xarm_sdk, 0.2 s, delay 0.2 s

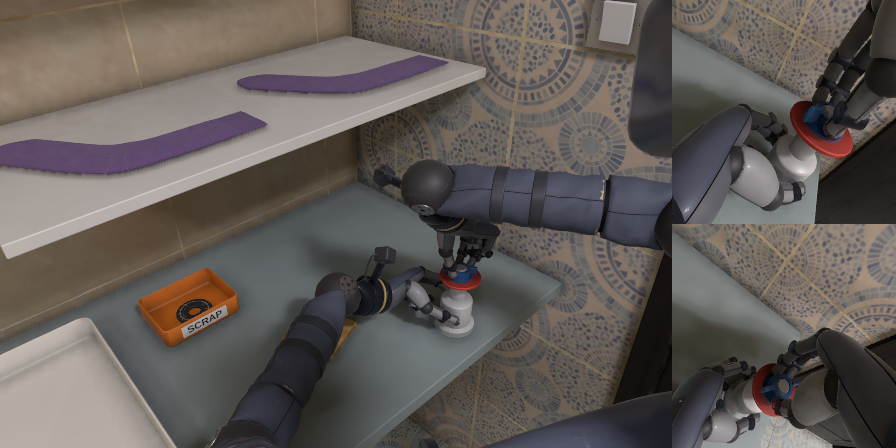R 625 -10 133, 1 0 -100, 63 -78 0, 24, tips 9 27 124, 24 63 125, 6 68 126, -10 42 56, -22 42 51. L 627 -9 43, -25 -83 -49, -96 28 0, 47, tips 15 -14 124, 24 -76 126, 7 -77 125, -10 -43 56, -22 -42 51. Base. Camera -72 190 674, 84 0 -54, -4 -100 -5
right.set_servo_cartesian([625.0, -10.3, 133.3, 179.7, -0.3, 39.1])
right.set_gripper_position(209)
right.move_thumb(9.0, 27.3, 123.8)
right.move_index(24.3, 63.4, 124.9)
right.move_middle(5.9, 68.3, 126.0)
right.move_ring(-9.8, 42.1, 56.2)
right.move_little(-21.7, 41.7, 51.0)
left.set_servo_cartesian([627.0, -8.5, 43.2, -179.9, -60.4, -106.5])
left.set_gripper_position(412)
left.move_thumb(15.4, -14.5, 124.5)
left.move_index(24.2, -75.6, 125.5)
left.move_middle(6.7, -76.5, 125.1)
left.move_ring(-9.8, -42.9, 55.9)
left.move_little(-21.6, -41.6, 50.8)
base.move(0.0, 0.0, 0.0)

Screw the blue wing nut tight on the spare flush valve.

right.set_servo_cartesian([624.8, -11.1, 134.1, 180.1, 0.0, 47.7])
right.set_gripper_position(373)
right.move_thumb(11.7, 14.6, 123.6)
right.move_index(24.5, 78.4, 124.9)
right.move_middle(5.8, 79.9, 125.3)
right.move_ring(-9.8, 41.7, 59.2)
right.move_little(-21.7, 40.2, 53.5)
left.set_servo_cartesian([628.0, -7.4, 40.9, -180.2, -60.3, -105.8])
left.set_gripper_position(299)
left.move_thumb(15.1, -14.9, 124.5)
left.move_middle(6.6, -76.4, 125.1)
left.move_ring(-10.0, -42.3, 56.1)
left.move_little(-21.1, -41.2, 51.2)
